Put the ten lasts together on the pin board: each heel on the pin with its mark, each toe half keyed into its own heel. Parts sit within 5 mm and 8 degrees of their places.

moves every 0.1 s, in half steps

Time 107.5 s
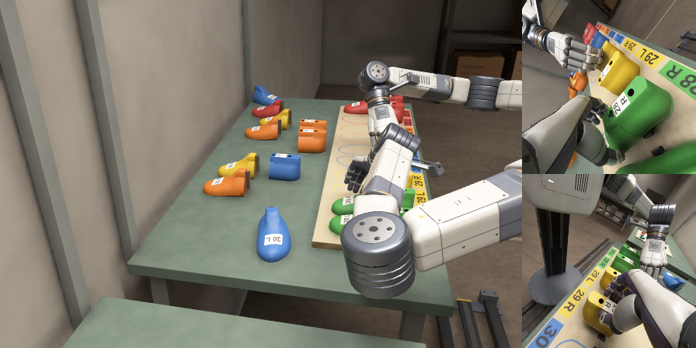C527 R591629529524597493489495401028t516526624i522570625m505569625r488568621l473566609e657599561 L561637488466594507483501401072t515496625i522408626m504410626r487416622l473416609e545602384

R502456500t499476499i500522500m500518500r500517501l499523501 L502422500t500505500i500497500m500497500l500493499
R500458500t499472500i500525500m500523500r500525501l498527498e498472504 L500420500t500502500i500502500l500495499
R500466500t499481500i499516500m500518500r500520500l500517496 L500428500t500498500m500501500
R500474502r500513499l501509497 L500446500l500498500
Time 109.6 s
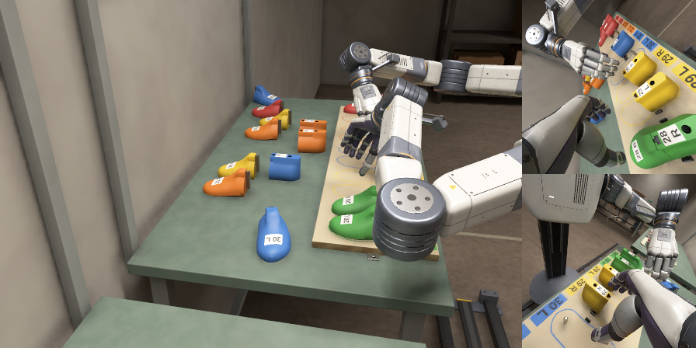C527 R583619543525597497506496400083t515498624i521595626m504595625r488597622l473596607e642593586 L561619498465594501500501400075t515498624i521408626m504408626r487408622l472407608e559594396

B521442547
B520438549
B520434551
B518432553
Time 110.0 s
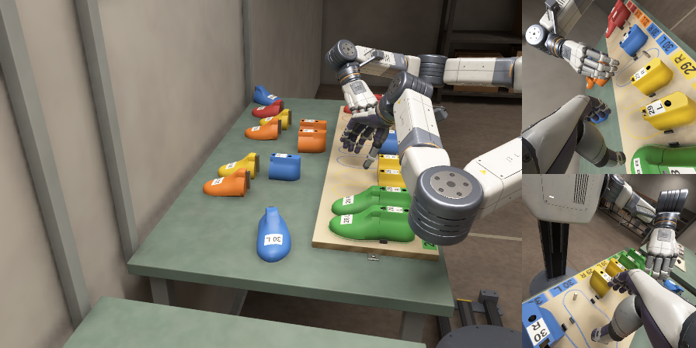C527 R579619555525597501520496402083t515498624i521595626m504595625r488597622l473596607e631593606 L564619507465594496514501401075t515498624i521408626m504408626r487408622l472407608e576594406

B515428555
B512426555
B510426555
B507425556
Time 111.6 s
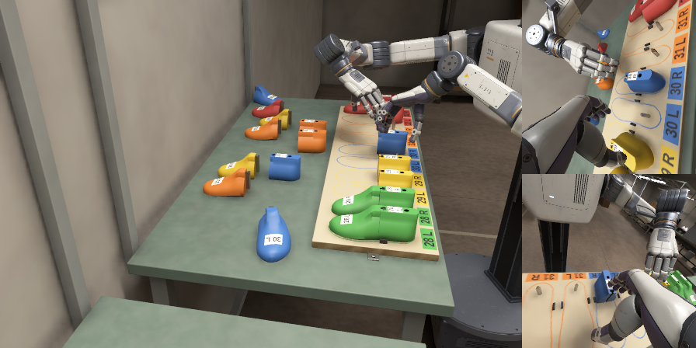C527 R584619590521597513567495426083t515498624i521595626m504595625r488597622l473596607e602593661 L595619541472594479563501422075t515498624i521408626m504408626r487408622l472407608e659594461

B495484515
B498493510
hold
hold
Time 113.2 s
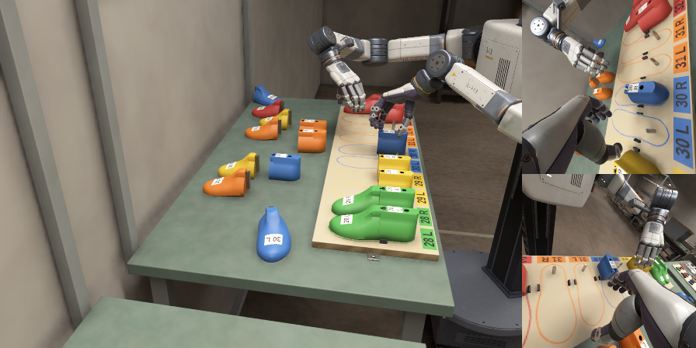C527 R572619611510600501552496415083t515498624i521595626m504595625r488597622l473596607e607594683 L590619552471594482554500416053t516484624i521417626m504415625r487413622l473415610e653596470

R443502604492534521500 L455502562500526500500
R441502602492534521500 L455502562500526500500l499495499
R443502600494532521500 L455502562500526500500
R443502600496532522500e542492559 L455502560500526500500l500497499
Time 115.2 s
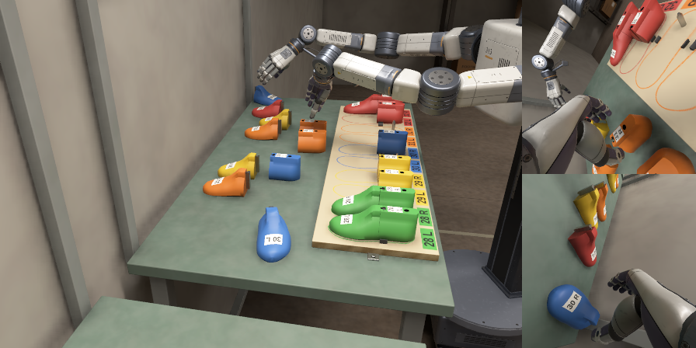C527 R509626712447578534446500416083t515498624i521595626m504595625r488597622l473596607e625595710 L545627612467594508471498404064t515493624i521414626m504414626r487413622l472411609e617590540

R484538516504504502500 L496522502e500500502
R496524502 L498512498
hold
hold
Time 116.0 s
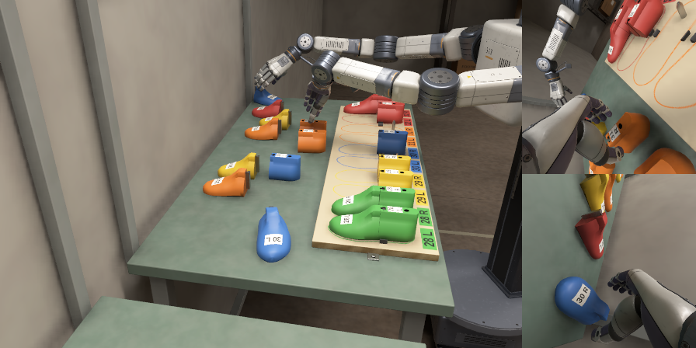C527 R507635714447577536444500417083t515498624i521595626m504595625r488597622l473596607e624597708 L544631612466594508471498404052t515487624i521420626m504420626r487419622l472419610e617590540

R500572500 L500528502500498498500t500489500i500511500m500511500r500511500l500510500e500502500
R498566500 L498526500t500491499i500504499m500503499e502502498
R500548500 L500518500t500499500i500502500m500502500e500502500
R500530498 L502512500t500491498i500507499m500504499e500500498
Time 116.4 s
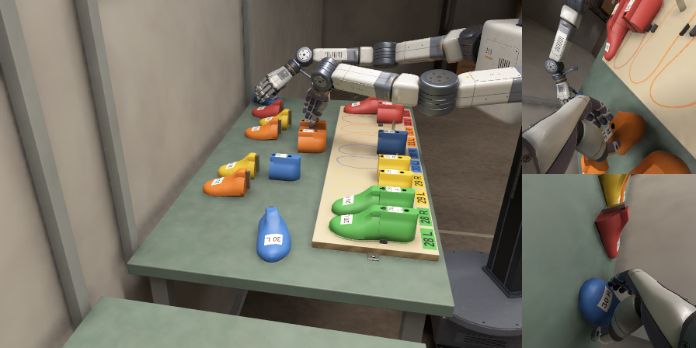C527 R507646714447577536444500417083t515498624i521595626m504595625r488597622l473596607e623603705 L544636612467594508472498404036t515478624i521427625m504427625r487426622l472425610e617591540

R502512500 Lt502480494i499513497m500507498
R500504500 Lt500502500i500499500m500499500
Lt499509502
Lt499511502i500495501
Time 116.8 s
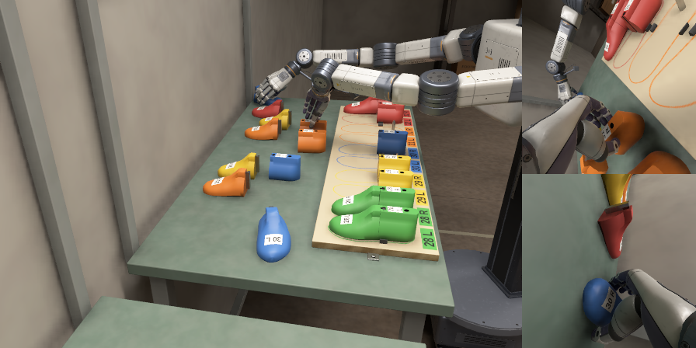C527 R507647714447577536444500417083t515498624i521595626m504595625r488597622l473596607e623604705 L544636612467594508472498404035t515478624i521428625m504428625r487427622l472425610e617590540

Lt500504501
hold
Rt500507500i500495500m500494500r500495500l500495502 Lt500493500i500506500m500506500r500507500l500505500
Rt500513500i500489500m500488500r500489500l500489503 Lt500487500i500512500m500512500r500512500l500511500
Rt500513500i500489500m500488500r500489500l500488502 Lt500496500i500504500m500503500r500505500l500506500
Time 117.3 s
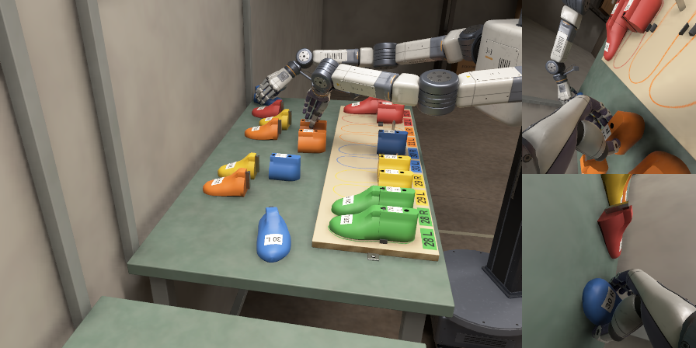C527 R507647714447577536444500417072t515503624i521591626m504590625r488591622l473590609e623603705 L544636612467594508472498404027t515474624i521432626m504433625r487433622l472430610e617590540

Rt500501500i500501500m499496500l500491500 Lt501490497i500504498m500501499r500503500l500504500
Rt501518500i500494500r500498500l500503499 Lt503476491i500511496m500503497
Rt502535496i500485500m500494499 Lt504463483i499519493m500509496
R500498500t503547491i499477499m501489498 L500496500i499521493r501505498
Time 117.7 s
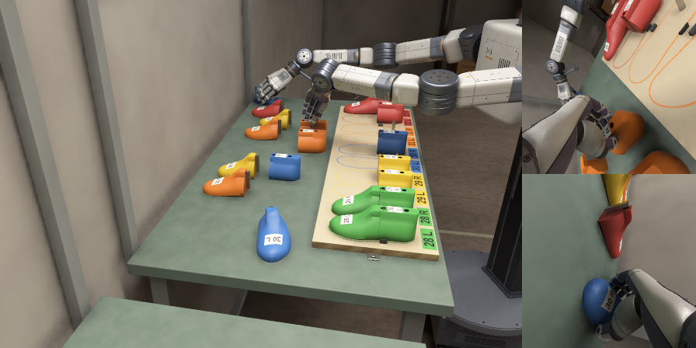C527 R507647714447577536444500417070t515505624i521591625m504589626r488585622l473585610e623603705 L544636612467594508472498404022t516469623i521433625m504433624r487435622l472434610e617590540

R500488500t503543491i499476499m501487498 L500484500500500502500t504465484i499523492m501512496r501508497l500502500
R504476498500498502500t503543490i499472497m500484497r500497500l500497500 L498468500i500524492m501512496r501507498e496470496
R522464486500490502500r500494499 L500440500t503466484r500505499e496454496
R541464474500480500500 L506416499
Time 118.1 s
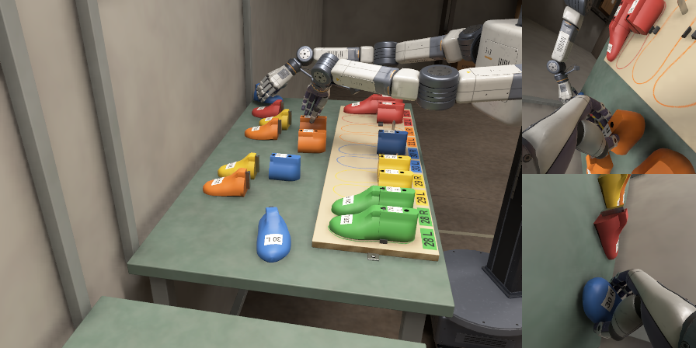C527 R507645714446577535445500416068t515508625i521591625m504590625r488585622l473586610e626602708 L544632612467594508472498404021t517469623i521433625m504434625r488438621l472436610e616585539

R558470464500462500500r500494500 L528406503
R569482459500444500500e542494537 L548410505
R571490455500434500500 L572430504
R571494455500432500500t501544490i500473498m501485498r500497500 L590454506
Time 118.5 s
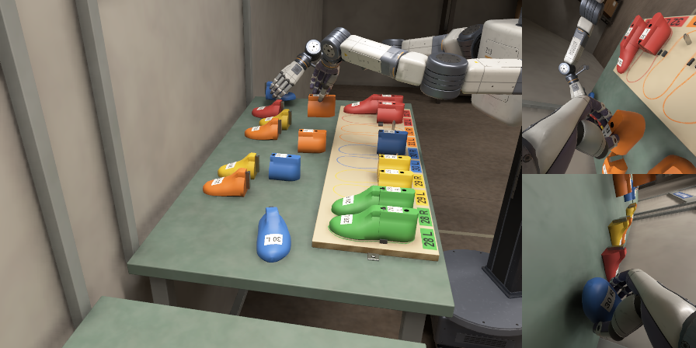C527 R520640705437577514478500402068t516507625i520591625m504589625r487583622l473585609e634602715 L553613613466594508472498404021t517469623i522433625m504434625r487438621l472436610e617577531

R571498453500432500500 L604476507
R569498455500434500500 L606488507
R567500453498432500500 L608494508
R567500453498432500500 L610498510500498498500e513482453
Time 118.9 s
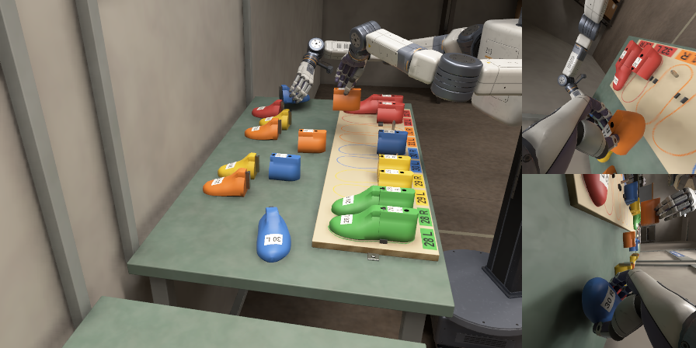C527 R535640694437576484525501403068t516507625i521591625m504589625r487583622l473585609e636603716 L574610615466594508472498404021t517469623i522433625m504434625r487438621l472436610e619575518

R565502453500432500500 L610500510e512478463
R565504453500434498500 L610502508t501465483e511474471
R565508453500440498500 L610506508500500500500
R561514456500452500500 L604514507
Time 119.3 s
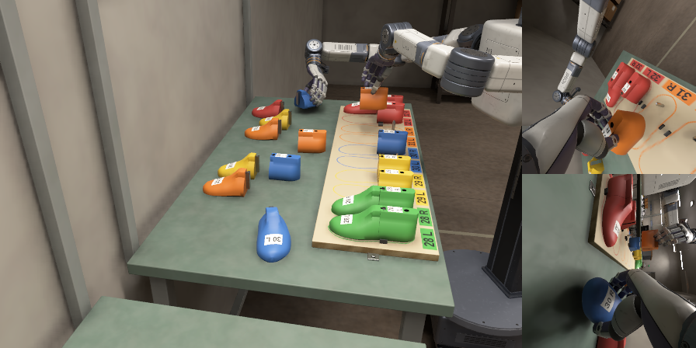C527 R549641684451577458565501424068t516507625i521591625m504589625r487583622l473585609e634604715 L596611617466594507473497404021t516469623i522433625m504433625r487438621l472436610e621570512

R544526468498470500500t500544489 L590530508
R524534482 L568544505
R509528493 L538546504
R502514496r501495499 L512538501
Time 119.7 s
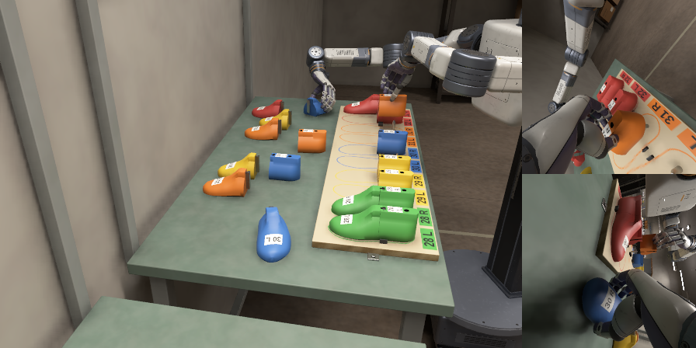C527 R556647680457576452575500433068t515507625i521591625m504589625r487583622l473585609e635606715 L611618619466594507473497404021t516469623i522433625m504433625r487438621l472436610e622571511

R500502498 L502520500
hold
L502498500
hold
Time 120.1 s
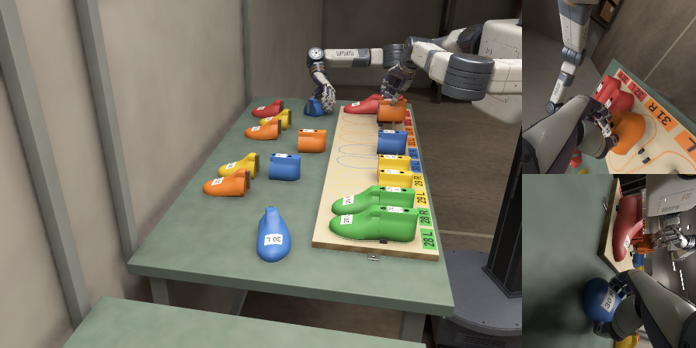C527 R556647679457576452574500433068t515507624i521590625m504589625r488583621l473585609e635607715 L611621619466594507473498404021t516469623i522433625m504433625r487438621l472436610e621572511

hold
L500504496506502501500
L501512494510504503500
L501522494
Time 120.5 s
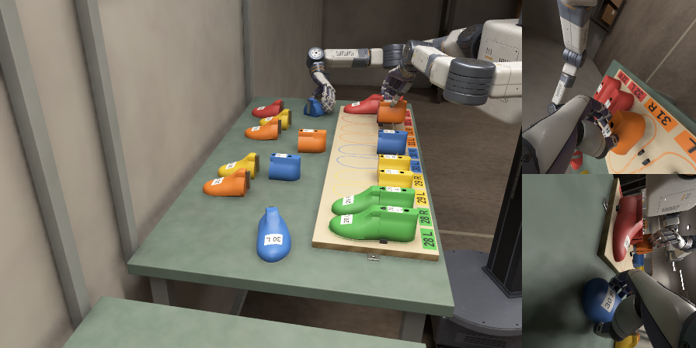C527 R556647679457576452574500433068t515507624i521590625m504589625r488583621l473585609e635607715 L611623618465593511472501404021t516469623i522433625m504433625r487438621l472436610e622575509

L500530496502502500500e501516492
L500536500e500512500
Re500494502 L500536500t501466484m500512495r501505498e500516500
L502526500
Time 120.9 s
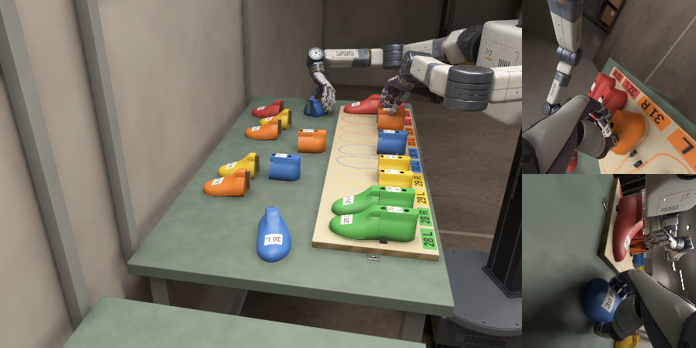C527 R556647679457576452574500433068t514507624i521590625m504589625r488583621l473585609e635607715 L611630618465593512471502404021t516469623i522433625m504434625r488438621l472436610e622578508

L502514500
L502510498
hold
hold
Rt501534495i499480500m501489499r500496500 Lt500473489i498518494m500510496r500503499
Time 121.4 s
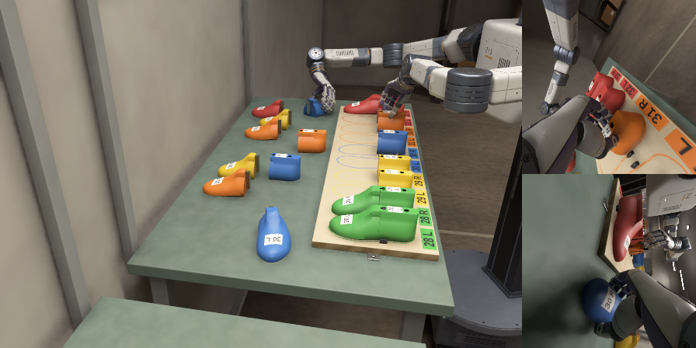C527 R556647679457576452574500433068t514507624i521590625m504589625r488583621l473585609e635606715 L611632618465593512471502404021t516469623i522433625m504434625r488438621l472436610e622580508

R500494500t500512500i500493501m500496500r500499500 L500494500t500491498i499506499m500503499r500501500
R500476500t500499500i500501500m500501500r500501500l500501500 L500476500t500501500i500499500m500499500r500499500l500499500
R500454500t500497500i500503500m500503500r500503500l500502500 L496456498t500503500i501497500m500497500r500496500l500496500
R500426500t499496500i500505500m500505500r500506500l500504500 L471444487t500504500i501495500m500495500r500494500l500494500
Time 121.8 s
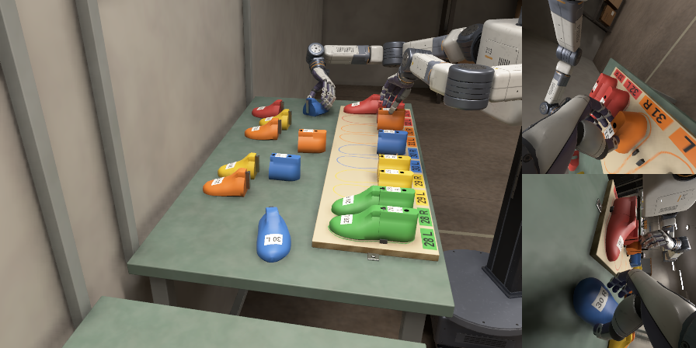C527 R555641679457576452574500433073t515504624i521593626m504591625r488585622l473587609e635604715 L610626618465593512471502404026t516472624i522430626m504431625r488435621l472433610e622577508

R496410500502502498500t500487499i500510500m500510500r500513500l500509497 L440446475500498500500t500518500i500484500m500484500r500486500l499484500
R478410496504512496500t500491500i500505500m500505500l500509497 L413464467498496500500t500521501i499484500m500483500r500481500l500481500
R457420489505526494500t501496500i499499500l500507497 L397482463t500516500m500488500r500483500l501486500
R439442485507546491500 L394496460498496500500e503510492
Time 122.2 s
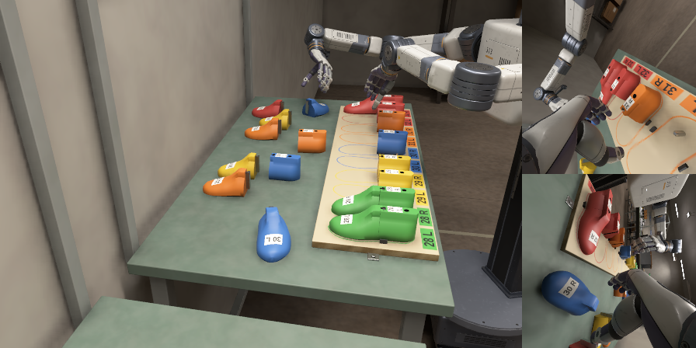C527 R550623678453579460566500425088t515495624i521598626m504597625r488597622l473596607e632599715 L592619610466593510473501404062t516492624i521414626m504414625r487415621l472414610e623577505

R427462484510562485500t500502500e479476490 L396500461498496500500l501497499e498510498
R420476481510570483500t500501500 L396498461498496500500e497514506
R417486483508572481500 L398498461498496500500
R413496483504572480500 L396502459498496500500
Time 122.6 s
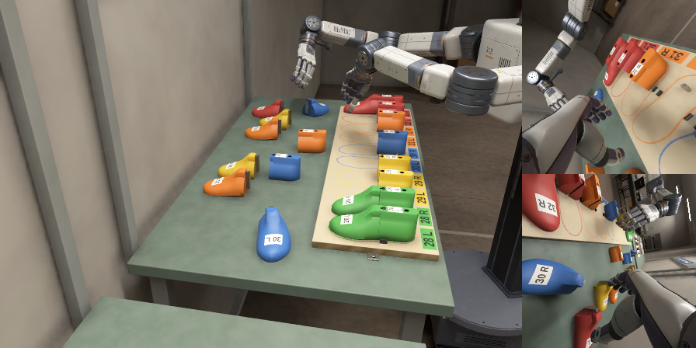C527 R533619676452587489522500403086t515496624i521597626m504597626r488597622l473596607e627594711 L571619602466594508476500403064t516493624i521414626m504414625r487414621l473412609e623579506

R411504482502574480500 L394502458498496500500t499500500
R411512484500572480500 L396508461498496500500
R413518485498570482500 L397512463498496500500e485502547
R423534488497554488500 L407528466498496500500
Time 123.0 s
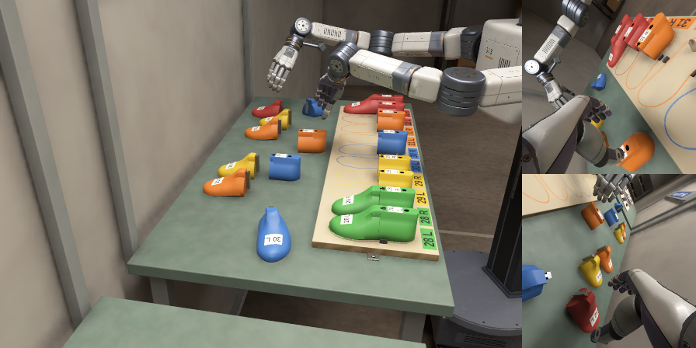C527 R516621673465593509473500404086t515496624i521597626m504597626r488597622l473596607e616592700 L550621593467594507478499402064t515493624i521414626m504414625r487414621l473411609e620582514

R439548491499534492500 L423540472
R464548496 L456544483498498502500
R484540498 L481538492
R498524502 L498522498
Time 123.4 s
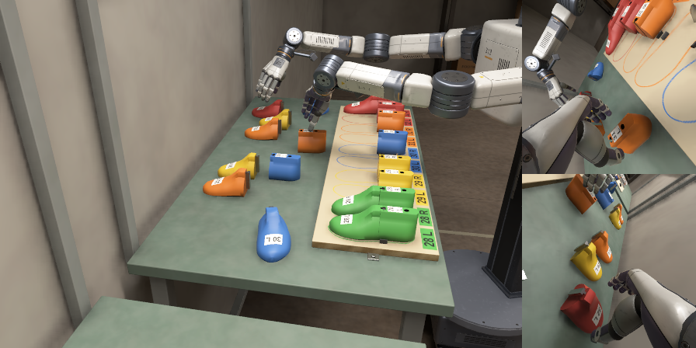C527 R510630672469594513464500407086t515496624i521597626m504597626r488597622l473596607e611592691 L542629590466594505479498402064t515493624i521414626m504414625r487414621l473411609e618586521

hold
hold
R500502500500502500500
hold
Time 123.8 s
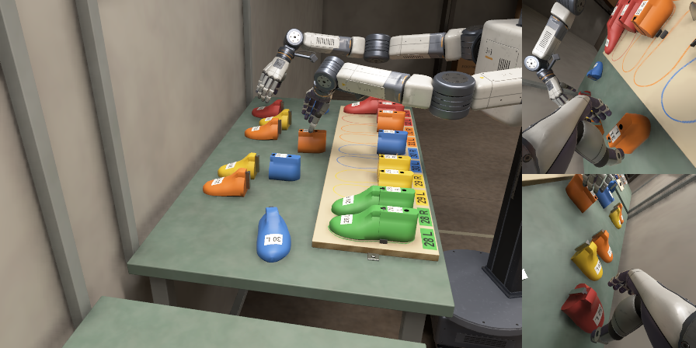C527 R510631672468594513463500407086t515496624i521597626m504597626r488597622l473596607e611593691 L542630590466594505479498402064t515493624i521414626m504414625r487414621l473411609e618587521

R502500500500500500500
hold
hold
R500528500 L498510500t500487500i500511500m500512500r500512500l500513500
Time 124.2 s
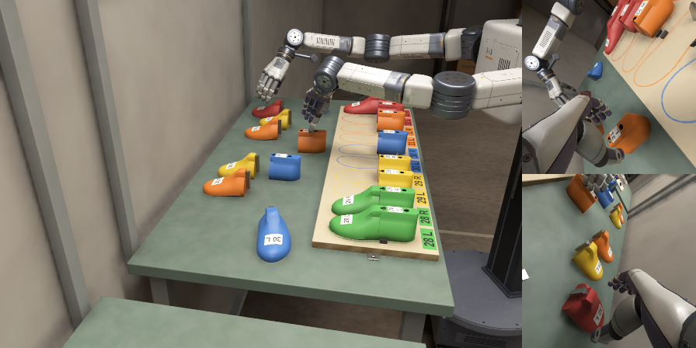C527 R510631672468594513464500407086t515496624i521597626m504597626r488597622l473596607e611593691 L542630590466594505479498402063t515493624i521414626m504414625r487414621l473412609e618587521

R500558500 L496522500500498498500
R500572500 L498528502t500489500i500511500m500511500r500510500
R500566500 L498526502t501491499i500504499m500502499r500504500
R500546500 L500518500t500499500i500502500m500502500
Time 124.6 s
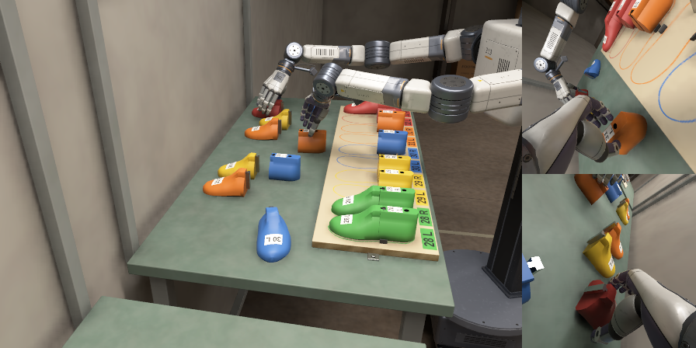C527 R510645672469594513464500407086t515496624i521597626m504597626r488597622l473596607e612599691 L541635590467594505480498402036t515478624i521427625m504426625r487426622l473424609e618589522

R502528500 L500510500t501492499i500507499m500504499
R500512500 L502504500t502480495i500514497m500508498
Lt500502500i500499500m500499500
Lt499508501m500497501
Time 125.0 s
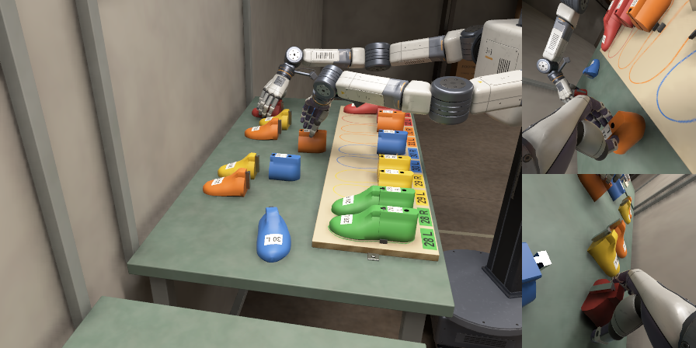C527 R510647672468594513464500407086t515496624i521597626m504597626r488597622l473596607e612601690 L542636590467594505480498402028t515473623i521431625m504429624r487427622l473424609e618590522

Lt499510502i500494501
Lt500505501i500498500
Rt500512500i500490500m500489500r500488500l500489503 Lt500489500i500512500m500511500r500512500l500512500
Rl500488503 Lt501489498i500505499m500502499r500506500l500506500
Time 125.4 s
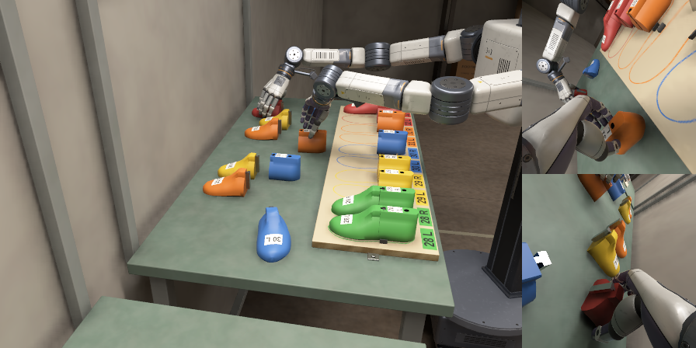C527 R510647672468594513464500407075t515502625i521592626m504592626r488590622l473588609e612601690 L542636590467594505480498402027t515474624i521433626m504433626r487433622l472431609e618590522

Rt500511500i500491500m500488500r500488500l500487501 Lt500496500i500503500m500503500
Rt500506501i501500500m500499500r499500500l499503499 Lt500495499i500504499m500502499r500505500l500505500
Rt501524499i500492500m500496499r500502500l499507498 Lt502480494i499514496m500508498
Rt502541495i500483500m500491499 Lt504465485i499521493m500511496
